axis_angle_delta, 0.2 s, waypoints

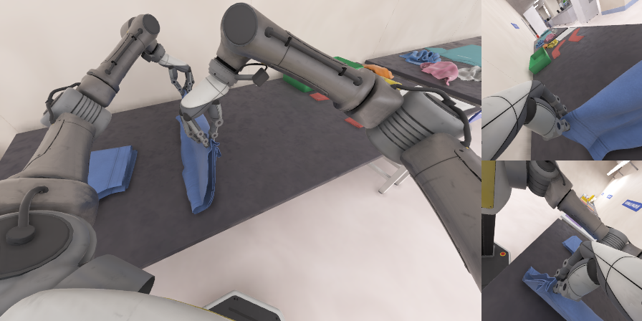R 429 232 195, 0 0 -100, -71 70 0, 0, tips 16 37 135, 25 52 135, 7 52 136, -11 52 131. L 739 501 140, 0 0 -100, -72 69 0, 4, tips 17 -40 134, 25 -60 137, 4 -59 136, -11 -52 132. Base. Head 20 46. Camera 132 31 484, 65 24 -72, 34 -94 0

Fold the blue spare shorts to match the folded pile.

right position: 2.9 -2.5 -3.6; rotation: 0.29 0.52 -0.80 0.7; thumb: 0.7 4.6 -2.5; index: -0.7 -2.3 -1.2; middle: -0.2 -1.4 -0.8; ring: 0.0 0.0 0.0
left position: 2.3 -1.9 -2.4; rotation: 0.09 0.24 -0.97 1.2; gripper: 0.0; thumb: 0.6 -4.3 -2.3; index: -0.5 2.8 -1.3; middle: 0.1 1.5 -0.8; ring: 0.0 0.0 0.0
base: 0.0 0.0 0.0
